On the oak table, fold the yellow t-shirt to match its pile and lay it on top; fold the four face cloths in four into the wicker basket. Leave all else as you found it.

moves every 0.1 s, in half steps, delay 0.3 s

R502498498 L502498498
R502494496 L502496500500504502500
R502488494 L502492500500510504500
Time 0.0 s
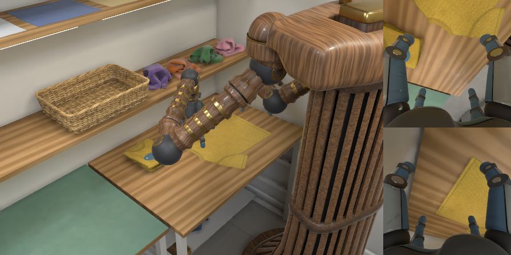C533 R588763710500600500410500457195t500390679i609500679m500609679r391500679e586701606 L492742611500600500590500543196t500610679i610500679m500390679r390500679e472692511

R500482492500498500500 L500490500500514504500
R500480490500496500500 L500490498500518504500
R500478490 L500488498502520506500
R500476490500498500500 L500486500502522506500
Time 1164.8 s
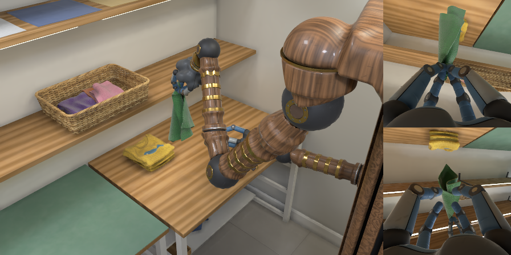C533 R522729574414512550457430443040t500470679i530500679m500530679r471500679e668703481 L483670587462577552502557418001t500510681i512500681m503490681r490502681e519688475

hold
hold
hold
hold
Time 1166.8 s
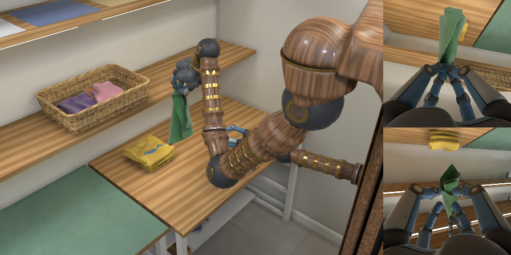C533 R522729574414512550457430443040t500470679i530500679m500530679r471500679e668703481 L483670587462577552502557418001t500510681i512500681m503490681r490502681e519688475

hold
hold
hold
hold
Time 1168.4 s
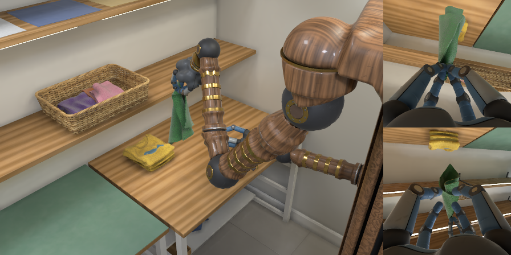C533 R522729574414512550457430443040t500470679i530500679m500530679r471500679e668703481 L483670587462577552502557418001t500510681i512500681m503490681r490502681e519688475

hold
hold
hold
hold
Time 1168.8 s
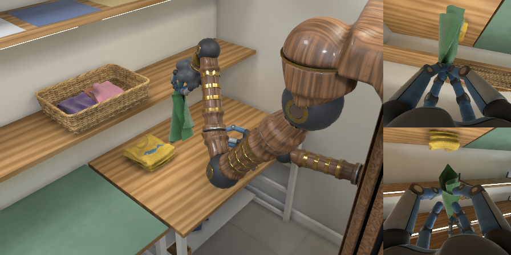C533 R522729574414512550457430443040t500470679i530500679m500530679r471500679e668703481 L483670587462577552502557418001t500510681i512500681m503490681r490502681e519688475

hold
hold
hold
hold
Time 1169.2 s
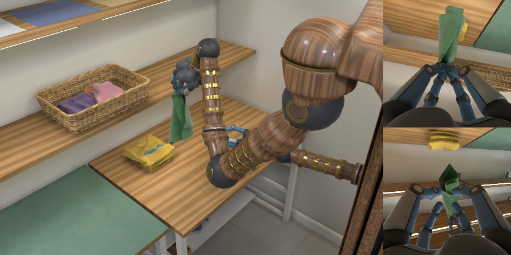C533 R522729574414512550457430443040t500470679i530500679m500530679r471500679e668703481 L483670587462577552502557418001t500510681i512500681m503490681r490502681e519688475

hold
hold
hold
hold
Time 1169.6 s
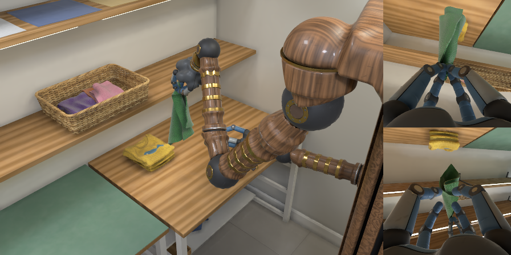C533 R522729574414512550457430443040t500470679i530500679m500530679r471500679e668703481 L483670587462577552502557418001t500510681i512500681m503490681r490502681e519688475

hold
hold
hold
hold
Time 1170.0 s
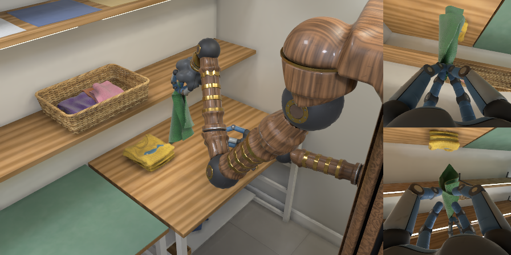C533 R522729574414512550457430443040t500470679i530500679m500530679r471500679e668703481 L483670587462577552502557418001t500510681i512500681m503490681r490502681e519688475

hold
hold
R500498500t500502500i498500499m500498500r502500500 L502498500502496498500
R498496502t500504499i493500497m500495498r505500498 L502498500504492496500
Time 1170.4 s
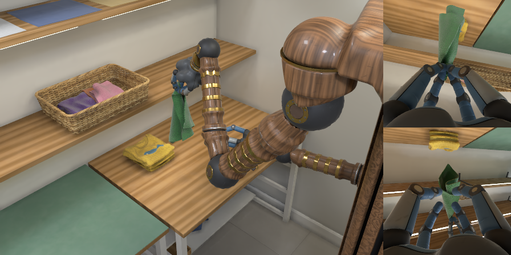C533 R522729574414512550457430443040t500470679i530500679m500530679r471500679e668703481 L483670587462577552502557418001t500510681i512500681m503490681r490502681e519688475

R498496504t500502500i498500499m500498500r501500500 L500500500504490496500
R498496504500498500500t500504499i494500498m500494498r505500498 L500500500504488496500
R498496504t500508496i488500495m500488495r511500495 L502500502506488498500
R498494506t500499501i502500501m500501501r499500501 L502500502506488498500
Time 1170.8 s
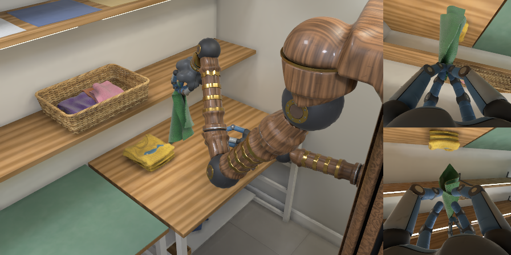C533 R522729575414512550457430443035t500473678i526500678m500527678r473500678e667703481 L483670587462577552506558419001t500510681i512500681m503490681r490502681e519688475

R498494506 L502500500506488496500m497550458
R496494506500498500500 L502500500506486494500
R496494506 L502500502506484494500
R496494506t500499500 L502500504506484496500
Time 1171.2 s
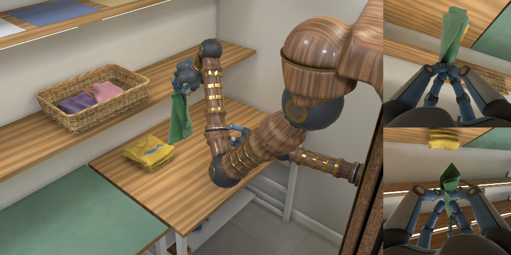C533 R521728577414512549458430443027t500476677i522500676m500522677r478500676e666703482 L483671588459576551515561422001t500510681i512500681m503490681r490502681e521688476

R496494506 L502502502506484496500
R494494506502498500500 L502502502506484494500
R494492508 L500500502508482494500
R496492508500498500500 L500500502508482494500
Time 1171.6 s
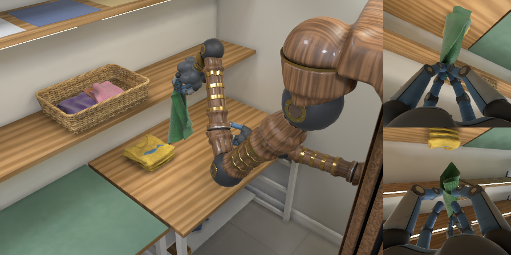C533 R520727578413512548458430443035t500472679i527500678m500527679r473500679e665704482 L483671589456575550526563427000t500510681i512501681m503490681r490502681e522688477

R496494508 L502500502508482494500
R494494508500498502500 L502500504508482494500
R494492508 L502502504508480494500
R494492508500498500500 L500502504508480494500
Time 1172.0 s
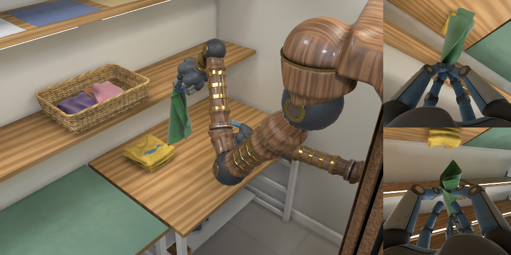C533 R519726580413512547459430442036t500472679i527500678m500527679r473500679e663705484 L482672590453575548538565435000t500510681i512501681m503490681r490502681e524688478

R496492510 L500500504508480494500
R494492508500498500500 L502500502508480494500
R494494506 L502500502508480494500
R494494508500498500500 L500500504508480494500
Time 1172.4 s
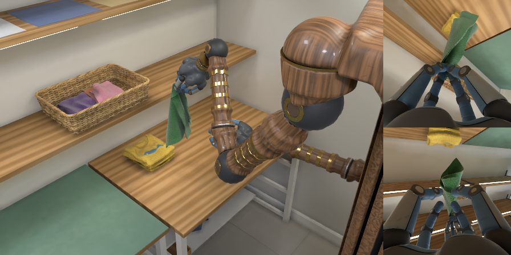C533 R517724583412512546460430441036t500472679i527500678m500527679r473500679e662705487 L482673591450574545550567445000t500510681i513501681m503490681r490502681e526687480

R494492510 L502500504508482494500
R494492508502498500500 L500500502508482494500
R494492508 L500500502508480494500
R494492508500498500500 L502500504508480494500
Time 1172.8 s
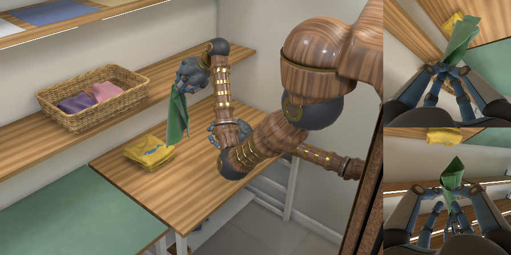C533 R516723585411512545461429441036t500472679i527500678m500527679r473500679e660706489 L482673592447574541561567458000t500510681i513501681m503490681r490502681e527686483

R494492508 L502502502508482494500
R494494506500498502500 L500502502506482494500
R494494506 L500500502506482494500
R496492506500498500500 L500498504508484496500
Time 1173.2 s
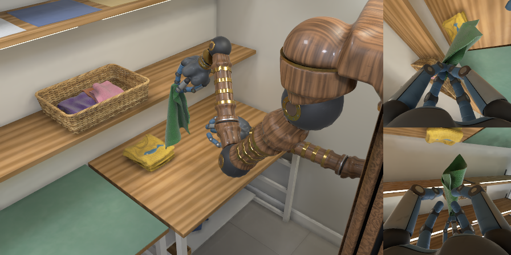C533 R514721588411511544462430440036t500472679i527500678m500527679r473500679e658707491 L482674594445575538570566471000t500510681i513501681m504490681r490502681e529685485

R496492506 L502500502508484496500
R496492506 L502500500506484494500
R496494506502498500500 L500500500506486494500
R496494506 L500500502506486496500
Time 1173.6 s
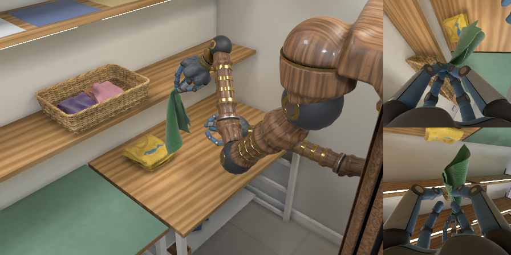C533 R513720589410511542463429440036t500472679i527500678m500527679r473500679e657707493 L482674595444575534575564484000t500510681i513502681m504490681r490502681e530684487

R496494504 L500500502506486496500
R496494504 L500500502504488496500
R496496504500498500500 L500500500504490496500
R496496502 L500498500506490496500
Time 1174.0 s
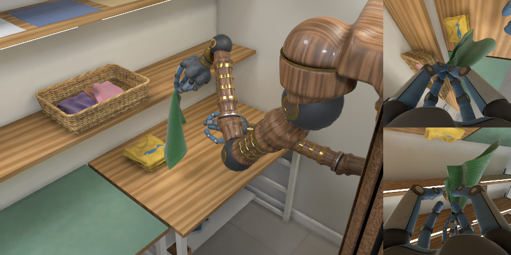C533 R512719591410511542463430439036t500472679i527500678m500527679r473500679e656708495 L482675596443576531579561496000t500510681i513502681m504490681r490502681e531683490

R496496502 L500498500506490498500
R498496502 L500498498504492498500
R500496500
L502498498500498500500
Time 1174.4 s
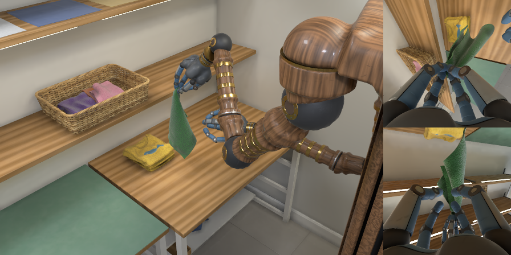C533 R511719592409511541464430439036t500472679i527500678m500527679r473500679e655708496 L482675596443577529581559505000t500510681i513502681m504490681r490502681e532682491

hold
hold
hold
hold
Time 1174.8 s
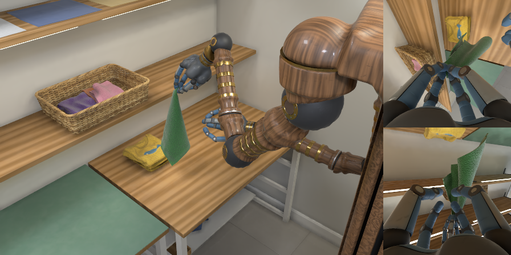C533 R510718593409511541464430439036t500472679i527500678m500527679r473500679e654708497 L482675597442577528581558508000t500510681i513502681m504490681r490502681e533681492

R500498496 L498498494
hold
R500498496
hold
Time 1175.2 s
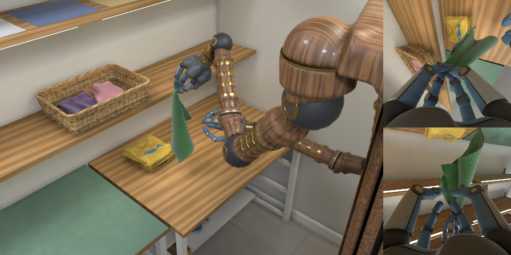C533 R510718593409511541464430439036t500472679i527500678m500527679r473500679e654708497 L482675597442577528581558508000t500510681i513502681m504490681r490502681e533681492

hold
hold
hold
hold
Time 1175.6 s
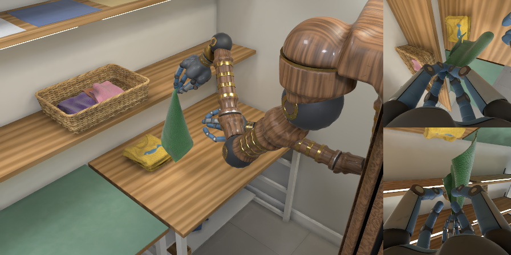C533 R510718593409511541464430439036t500472679i527500678m500527679r473500679e654708497 L481675596442577528581558508000t500510681i513502681m504490681r490502681e533681492

hold
hold
hold
hold
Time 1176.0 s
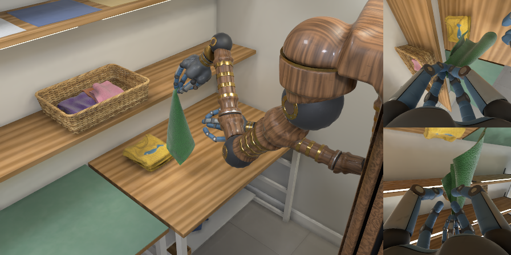C533 R510718593409511541464430439036t500472679i527500678m500527679r473500679e654708497 L481675596442577528581558508000t500510681i513502681m504490681r490502681e533681492

hold
hold
hold
hold
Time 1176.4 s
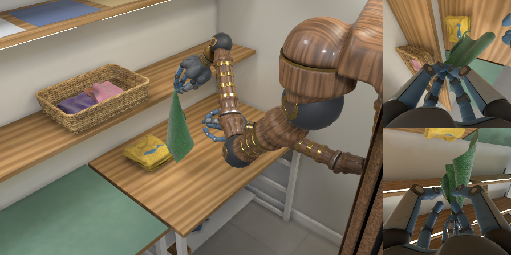C533 R510718593409511541464430439036t500472679i527500678m500527679r473500679e654708497 L481675596442577528581558508000t500510681i513502681m504490681r490502681e533681492

hold
hold
hold
hold
